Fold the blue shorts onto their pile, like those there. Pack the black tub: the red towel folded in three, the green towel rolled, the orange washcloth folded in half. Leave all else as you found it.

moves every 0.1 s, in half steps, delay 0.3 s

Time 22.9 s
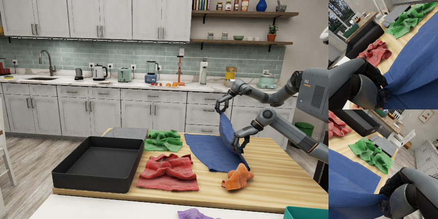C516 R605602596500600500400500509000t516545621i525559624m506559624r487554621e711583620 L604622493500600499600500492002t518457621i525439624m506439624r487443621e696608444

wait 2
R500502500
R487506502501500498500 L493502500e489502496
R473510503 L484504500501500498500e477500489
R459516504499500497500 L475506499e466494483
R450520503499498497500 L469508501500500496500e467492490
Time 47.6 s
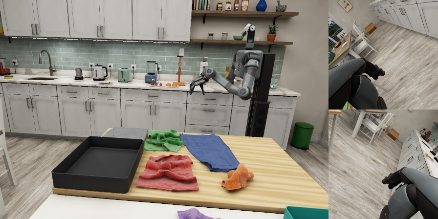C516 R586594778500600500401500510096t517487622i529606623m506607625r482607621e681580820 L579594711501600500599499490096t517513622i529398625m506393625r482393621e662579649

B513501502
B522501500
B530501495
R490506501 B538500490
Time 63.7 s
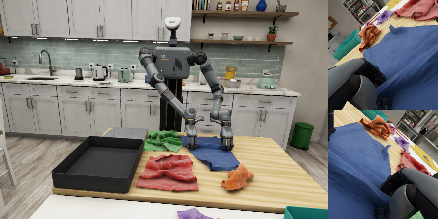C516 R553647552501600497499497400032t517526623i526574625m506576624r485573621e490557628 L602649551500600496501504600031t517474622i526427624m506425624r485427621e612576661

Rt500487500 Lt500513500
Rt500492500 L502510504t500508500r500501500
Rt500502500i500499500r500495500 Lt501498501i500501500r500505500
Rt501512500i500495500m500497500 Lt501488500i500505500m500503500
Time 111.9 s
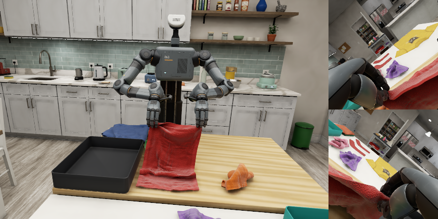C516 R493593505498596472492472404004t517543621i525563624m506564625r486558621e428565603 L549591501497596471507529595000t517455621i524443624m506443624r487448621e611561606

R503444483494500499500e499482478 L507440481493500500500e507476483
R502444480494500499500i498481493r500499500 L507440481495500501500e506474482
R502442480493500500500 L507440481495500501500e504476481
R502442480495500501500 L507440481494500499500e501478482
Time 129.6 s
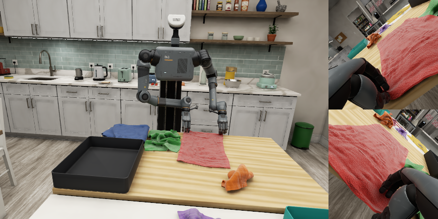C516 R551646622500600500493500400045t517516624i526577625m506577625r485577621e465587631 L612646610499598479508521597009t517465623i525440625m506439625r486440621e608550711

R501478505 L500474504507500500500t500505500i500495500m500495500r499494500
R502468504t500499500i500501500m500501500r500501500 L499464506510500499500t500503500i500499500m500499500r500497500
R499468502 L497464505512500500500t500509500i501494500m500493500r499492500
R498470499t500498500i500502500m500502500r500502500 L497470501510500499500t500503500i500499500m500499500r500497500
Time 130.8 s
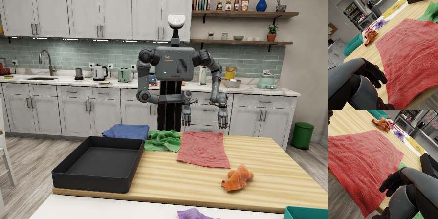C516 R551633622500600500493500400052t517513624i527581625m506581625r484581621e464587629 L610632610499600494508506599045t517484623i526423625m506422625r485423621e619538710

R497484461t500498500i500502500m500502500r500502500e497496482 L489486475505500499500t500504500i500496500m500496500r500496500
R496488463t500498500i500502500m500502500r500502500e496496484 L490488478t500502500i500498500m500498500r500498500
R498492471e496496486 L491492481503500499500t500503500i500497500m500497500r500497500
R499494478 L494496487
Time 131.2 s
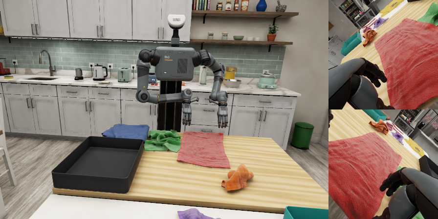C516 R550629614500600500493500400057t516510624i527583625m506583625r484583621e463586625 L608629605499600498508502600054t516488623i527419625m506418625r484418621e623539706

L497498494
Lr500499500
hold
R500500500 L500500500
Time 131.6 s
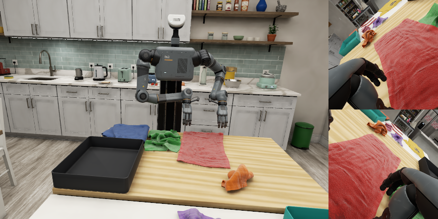C516 R550627608500600500493500400060t516509624i527585625m506585625r484585621e462585623 L606627601500600500508500600059t516491623i527416625m506415625r484416621e625541703

R499500497 L499500497
R499502486500504500500 L494502483500504500500
R497504473499508502500t500499500i500501500m500501500r500501500 L489506468500506500500t500501500i500499500m500499500r500499500
R496510463499510502500 L485512454497508501500
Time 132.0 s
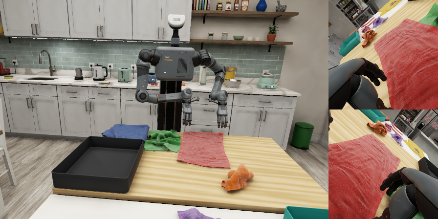C516 R550627608500600500493500400060t516509624i527585625m506585625r484585621e462585623 L606627601500600500508500600060t516491623i527415625m506415625r484415621e625541703

R496516456497510501500i500501500m500502500r500502500 L483518446497510501500i500499500m500499500r500499500
R495520458497508501500m500501500 L483522446497510501500i500499500r500499500
R494524459497508501500t501498500i500501500m500501500 L484524451498508499500t501502500i500499500m500499500r500499500
R495530465498508499500e501498487 L486528457498506499500i500499500r500499500
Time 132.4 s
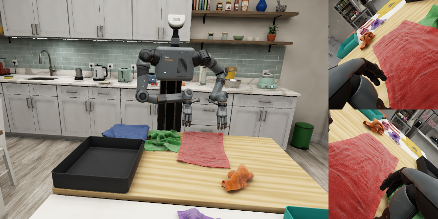C516 R549629602499600499487499401061t516508624i527586625m506586625r484585621e463585622 L603629594499600499513501599061t516492623i527415625m506414625r484414621e628547695

R496532467i500501500m500501500r500501500 L490532462497504501500i500499500m500499500r500499500
R496534472500502500500t500499500 L493534468497504501500t500501500i500499500m500499500
R496534475500502500500 L495536474
R499536481 L496538479
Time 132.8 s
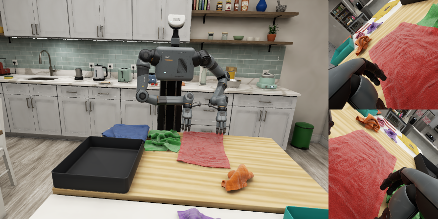C516 R548635594499600498481498402064t517507624i527586625m506587624r484587621e463585620 L600635583500600498518502598064t517493623i527414625m506413625r484413621e628555686

R498536487 L497536485
R498532492 L499530490
R499524495 L501522494
L501512498
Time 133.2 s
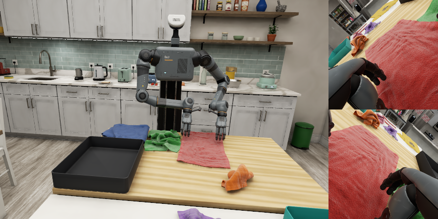C516 R548642588499600498480498402065t517506624i527587625m506587624r484587621e463584619 L599643578499600497520503598065t517494623i527413625m506413625r484413621e626561681

R500502500
hold
hold
hold
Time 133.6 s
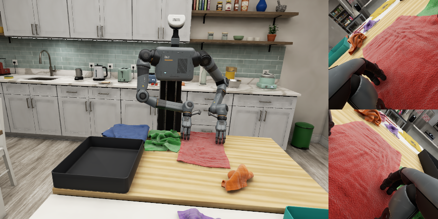C516 R548646587499600498480498402065t517506624i527587625m506587624r484587621e464585619 L599647577499600497520503598065t517494623i527413625m506413625r484413621e625563680

R500504500 L498502499
R500506500 L498506499
R500506500 L500506500
R500506500 L500506500
R500506500 L500506500
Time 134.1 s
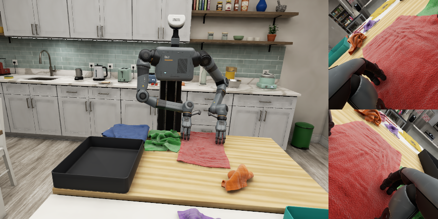C516 R548647587499600498480498402065t517506624i527587625m506587624r484587621e464585619 L599648577499600497520503598065t517494623i527413625m506413625r484413621e625563680

R500506500 L500508500
R500508500 L500508500
hold
R498506499i500501500
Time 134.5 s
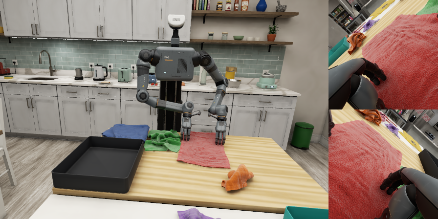C516 R548648587500600498480498402065t517506624i527587625m506587624r484587621e464585620 L599649577499600497520503598065t517494623i527413625m506413625r484413621e624564679

hold
Rm500501500 Li500499500m500499500
Rt500502500i500498500m500499500r500498500 Lt500497500i500501500m500501500r500502500
Rt500506500i500496500m500498500r501494500 L502506501t500493500i500503500m500502500r501506500
Rt501513500i499492500m500496500 Lt500488500i500506500m500503500
Rt501519499i499490500m500494500r500496500 Lt501484500i499508500m500505500
Rt501520498i499489499m500493499r500496500 Lt501484499i499509499m500506499r500503500
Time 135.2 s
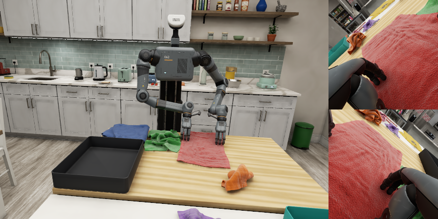C516 R548648587500600498480498402065t517506624i527587625m506587624r484586621e464585620 L599649577500600497520503598065t517494623i527413625m506413625r484414621e624564679

R498506499t501514498i499492499m500493499r501494500 Lm500506499r500505500
Rt501506499i500494499m500494500r501493500 Lt501494500i500504500r500505500
Rt500498500i500499500m500498500r500497500 Lt501500500i500501500m500502500r500502500
Rt500491501i500504501m500502501r500503500 Lt500506501i500497501m500499501r500498500
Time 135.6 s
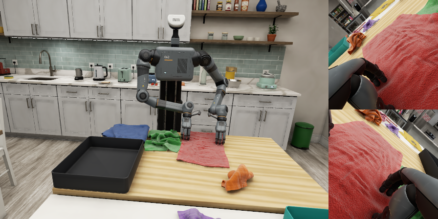C516 R548648587500600498480498402039t517523623i526576624m506581624r484580621e464585620 L599649577499600497520503598044t517480623i526422624m506419624r484420621e624564679

Rt499486502i501507501m500504501r499506500 Lt500509501i500495501m500498501r500496500
Rt499487502i501507501m500505501 Lt500510501m500497501r500496500
Rt499488501i501506500 Lt500510500i500496500
Rt500491500i500504500m500503501 Lt500509500m500498500
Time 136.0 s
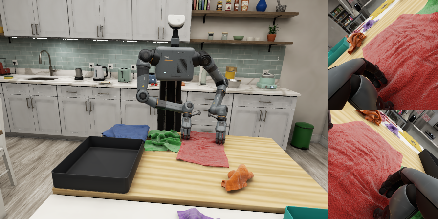C516 R548648587500600498480498402038t517523622i526575624m506578624r485578621e464585620 L599649577499600497520503598042t517479623i526422625m506420624r485422621e624564679

Rt500492500i500503500 Lt500508500
Rt500499500i500499500m500499500r500499500 Lt500502500i500501500m500501500r500502500
Rt501508500i500497500r500495500 Lt500494500i500503500r500505500
Rt501517498i499492499m500496499 Lt501486499i500506499m500504499
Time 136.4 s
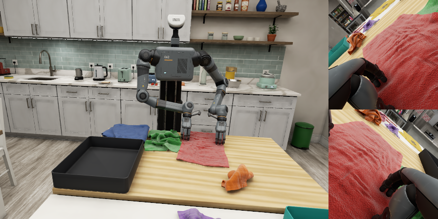C516 R548648587500600498480498402054t516512624i527582625m506582625r484581621e464585620 L599649576499600497520503598053t517487623i527418625m506418625r484419621e624564679

Rt502525496i499488499m500494499 Lt501480498i499510499m500505499
Rt502525495i499487499m500492499r500497499 Lt502478496i499511499m500507499r500503500
R498506499t501514497i499491499m500493499r500495499 Li499509499m500506500r500505500
Rt500503500m500494500r501493500 L500506500t500495499i500505499m500505500r501506500
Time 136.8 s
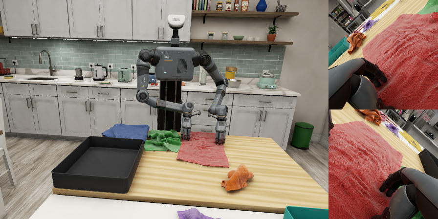C516 R548648587500600498480498402048t517516623i527579625m506580624r485577621e464585620 L599649577499600497520503598049t516485623i527421625m506420624r485423621e624564679

R499506502t499496502i500498500r501493500 L501506503t499502501i500502500m500504500r501506500
R499506502t499494503i500500501r501494500 Lt499505502r500505500
Rt499494502m500499501 L501506503t499506502i500500501r500504500
R499508502t499495502m500499501r500497500 L501508503m500501501
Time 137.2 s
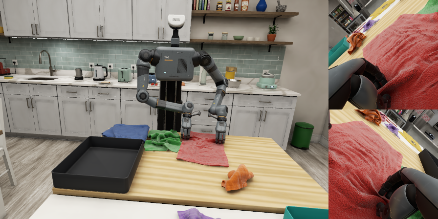C516 R548648587500600497480497402017t518537620i525568623m506571623r485571621e464585620 L599649576499600497520503598020t518465620i526431623m506428624r485429621e624564679

Lt500505502i500499501r500502500
R499508502t500496501m500499500r500498500 Li500499500
Rt500494501i500502500m500501500r500501500 Lt500506501i500498500m500499500r500498500
R499506502t500489501i500505500m500503500r499507500 Lt500509501i500495500m500496500r499494500
Rt499487501i501507500m500505500r499510500 Lt500512501i501494500m500495500r499491500
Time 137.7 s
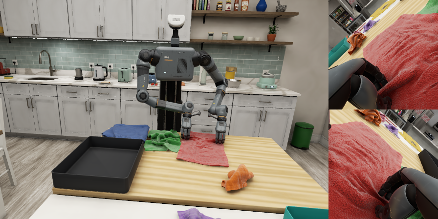C516 R548648587500600497480497402020t517533622i525568624m506570624r486565621e464585620 L599649576499600496520504598023t517470622i526431624m506430624r486434621e624564679

Rt499488501i501507501m500505501 Lt500512502i501494501m500495501
Rt500489501m500505501 L501508503t500511501i500495501m500496501
Rt500490501i500504501 Lt500511501
Rt500492501m500503501 Lt500510500
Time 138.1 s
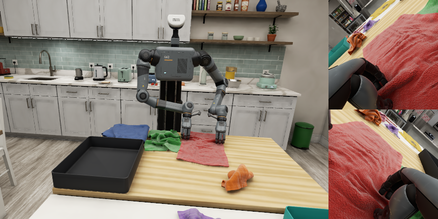C516 R548648587500600498480498402034t517523623i526573624m506573624r485574621e464585620 L599649576499600497520503598033t517475623i526426624m506426624r485426621e624564679

Rt500498501i500499500m500499501r500499500 Lt500503501i500499500m500499500r500502500
Rt500506500i500496500m500499500r501494500 L502508504t500495500i500503500m500501500r501506500
Rt501513498i499493499m500497499 Lt501488499i500506499m500503499
Rt501518496i499491498m500496498 Lt501481496i499510498m500505498
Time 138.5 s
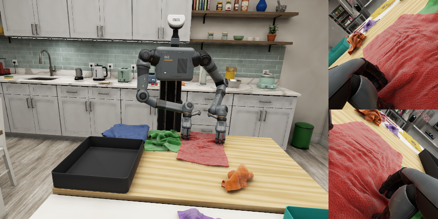C516 R548648587500600498480498402043t517517624i526576625m506576625r485575621e464585620 L599649576499600497520503598041t517482623i526424625m506424625r485425621e624564679

Rt501517496i499491498m500495499r500498500 L500506500t502479495i499511498m500506499
Rt501512498m500496500r500498500 Lt501484496i499509498m500506499r500502500
Rt501508499i500494499m500496500r500497500 L500506500t501492498m500505500r500503500
Rt501506499i500494499m500496500r500496500 Lt500499500i500503500r500504500
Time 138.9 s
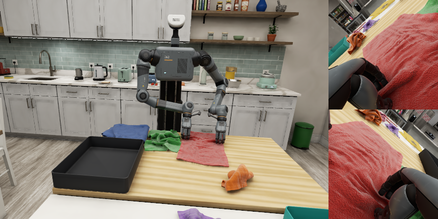C516 R548648587500600498480498402020t517533621i525567623m506571623r485569621e464585620 L599649577499600497520503598018t518465620i525433623m506429623r485431621e624564679

Rt500502500i500496500r500496500 Lt499504502i500501501r500504500
R499506502t500499501i500497500r500496500 L501506503t499506503i500499501m500501501r500503500
Rt499497501i500498500 L501508503t499506503r500503500
R499508502t499496501i500499500m500499501r500498500 Lt499505502
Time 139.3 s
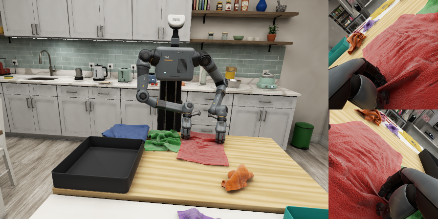C516 R548648587500600497480497402012t518538621i525565624m506567623r486565621e464585620 L599649576499600497520503598008t518460620i525437623m506433623r486435621e624564679

Lt500505501i500498501r500502500
Rt500495502i500500501r500501500 Lt500506501r500499500
Rt500493502i500501501m500499501r500503500 Lt500507502m500501501
Rt500498501r500499500 Lt499507502i500498501r500497500
R497508501t500504499i500497499m500498499r500497500 Lt499504501i500499501r500499500
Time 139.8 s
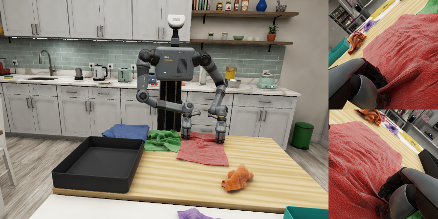C516 R548648587500600497480497402015t517534622i525564624m506566624r486562621e464585620 L599649576499600496520504598013t517465622i525437623m506434624r486438621e624564679

Rt501511497i500494498m500496499 Lt500499500m500501500r500503500
Rt501514496i499492498m500496499 Lt501491498i500504499m500503499r500504500
R500506500 L502508504t502483494i499508497m500505498
Rt501513495i499491497m500495498r500499500 Lt502481493i499510497m500506498r500502500
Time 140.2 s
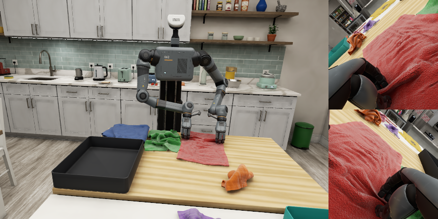C516 R548648587500600497480497402012t517535622i525563624m506565624r486561621e464585620 L599649576499600496520504598015t517467622i525437624m506434624r486436621e624564679

Rt502517493i499487496m500493498 Lt502484493i499510497m500506498
Rt502519492i499486495m500493498r500499500 Lt502482492i499512496m500506498r500501500
Rt503521490i499484494m500492497r500499500 Lt503480490i499514495m500506498r500501500
R499508502t503522489i499483494m500492497r500498500 L501508503t503479490i499515495m500506498r500502500
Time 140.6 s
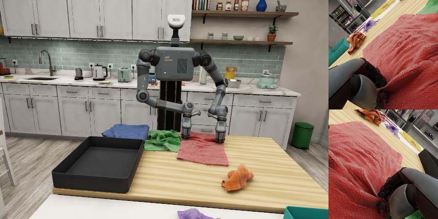C516 R548648587500600497480497402005t518541621i525562624m506563624r486560621e464585620 L599649576499600497520504598002t518458620i525440623m506439623r486440621e624564679

Rt503522489 Lt503479490
Rm500491497 Lt503478490m500507498
R497506501t503523489r500499500 Lt503478489i499516494r500502500
Ri499482494 Li499517494m500508497
R497508501m500491497r500499500 Lt503477489
Ri498481493
Rt503524488m500490496r500498500 Lr500501500
Li499518493m500508497
hold
L501508503t503476488m500509497
hold
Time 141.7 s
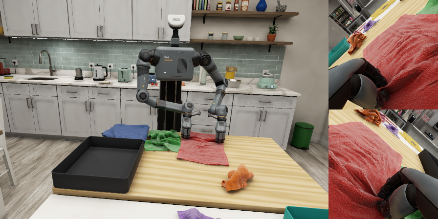C516 R548648587500600497480497402004t518542621i525561624m506562624r487556621e464585620 L599649576499600496520504598001t518457621i525440624m506440624r487444621e624564679

Lr500501500
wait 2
R497492494499500502500 L500492496
R496476484 L498476487500498500500
R494458471496498502500 L497458477497498501500
R491448467495496501500 L496446472495498501500i498519493m500509496
R492444465495498501500 L495440469495498501500
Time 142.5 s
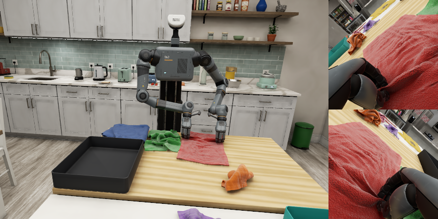C516 R547645586499600496480496402004t518542621i525561625m506562624r487556621e463585619 L599647575499600496519504598000t518457621i525440624m506440624r487445621e625564679

R492444463495498501500e491488472 L493442468495496501500
R493446461495498501500 L492444465495496501500t503475487r500501500
R492448458495498501500 L493446464496498500500
R494450459496498502500t503524488 L494448462496498500500
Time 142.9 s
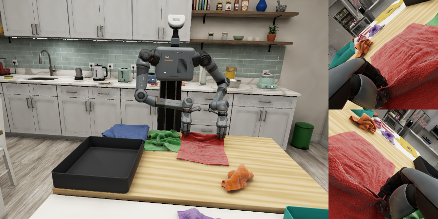C516 R546634578498600492482492402004t518542621i525562625m506562624r487556621e461583615 L597635569498600493517507598000t518457621i525440624m506441624r487445621e627562677

R493450457495496501500m500490496 L494448462496498500500
R492452454495496501500 L495450460495498501500
R493454452495498501500 L495452458495498501500
R493454452496498500500i498480492e497484470 L494454455496498500500
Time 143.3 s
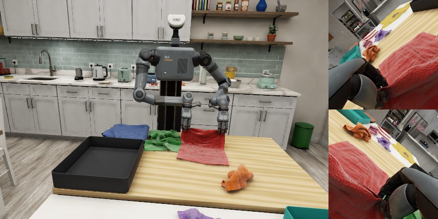C516 R544623569497599489484489402003t518542621i525562625m506562624r487556621e459581610 L596623561498599489516511598000t518457621i525440625m506441624r487446621e628563673

R494454450496498500500t503524488e496482467 L494454455496498500500
R493456449495498501500 L494454455496498500500
R493456449 L494456455496498502500
R493454449496498500500 L493456457496498502500
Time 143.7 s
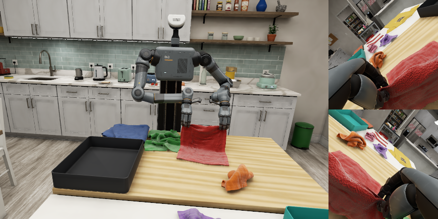C516 R543612559497599485486485402003t518542621i525562625m506562625r487556621e458577604 L595613551498599486514514598000t518457621i525440625m506441624r487446621e630563665

R494454450496498500500 L494454455496498500500
R493454452496498500500 L492454454496498500500
R492454451497498501500r500499500e497478470 L493452457496498500500
R491452453497498501500 L494452459496498500500
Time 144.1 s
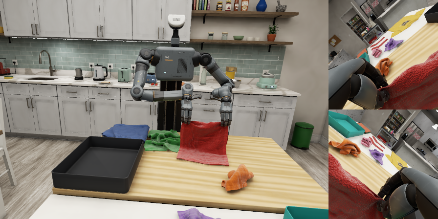C516 R541604549497598483487482402003t518542621i525562625m506562625r487556621e457575600 L594605542497599483513517598000t518457621i525440625m506441624r487446621e630564659

R491450456496498500500 L494450459
R492450458496498500500 L491450460497498501500
R492450458497498501500 L492448463497498501500
R492448458497498501500 L492446463496498500500
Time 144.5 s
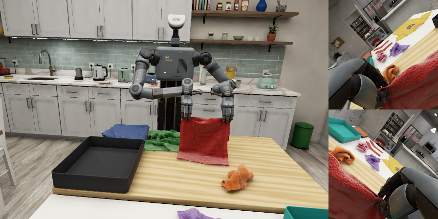C516 R539592538497598480489480403003t518543621i525562625m506562625r487555621e457570593 L592593532498598480511520597000t518457621i525440625m506441624r487446621e631564647

R492446458497498501500 L492446463
R491446460497498501500e500474472 L492446463497498501500
R493446461497498501500e500472472 L493446464
R493446461497498501500e502474476 L492444465497498501500
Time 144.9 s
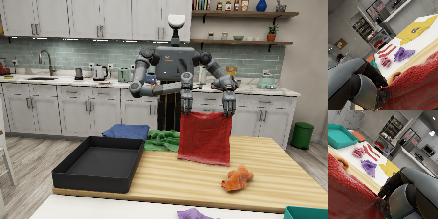C516 R538581529497598478490478403003t519543621i525562625m506562625r487555621e457566588 L590582523498598478510522597000t518457621i525440625m506440624r487446621e630562637

R492444463e503474479 L492444465
R492444463497498498500e503474479 L491444464498498499500
R492444463 L492442465497498498500m500510496
R491450467 L492448470497498501500
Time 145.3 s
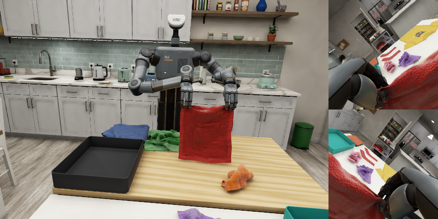C516 R536569520497597477491477403003t519543621i525562625m506562625r487555621e458560583 L589571516497597477509523597000t518457621i525440625m506440624r487446621e629559627

R493454473497498501500 L492454474
R495466481 L495466481
R496474486 L497476489498500499500
L499488495
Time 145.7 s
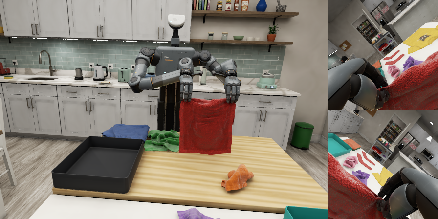C516 R534559513497597475492475403003t519543621i525562625m506562625r487555621e459555579 L587560509498597476508524597000t517457621i525440625m506441624r487446621e627555617

hold
R500500500
hold
hold
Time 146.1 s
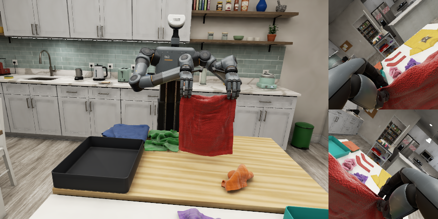C516 R534555511497597475493475404003t519543621i525562625m506562625r487555621e459553578 L586556507498597475508525597000t517457621i525440625m506441624r487446621e627554615

hold
L499498502
hold
hold
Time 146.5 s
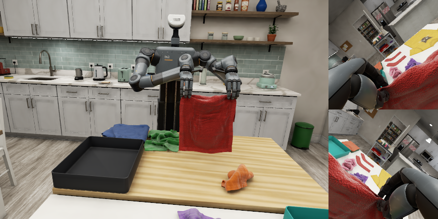C516 R534555511497597475493474404003t519543621i525562625m506562625r487555621e459553578 L586557507498597475508525597000t517457621i525440625m506441624r487446621e627554615

hold
hold
hold
hold
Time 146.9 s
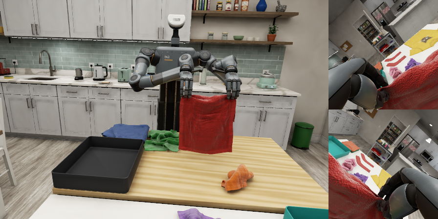C516 R534555511497597475493474404003t519543621i525562625m506562625r487555621e459553578 L586556507498597475508525597000t517457621i525440625m506441624r487446621e627554615

hold
hold
hold
hold
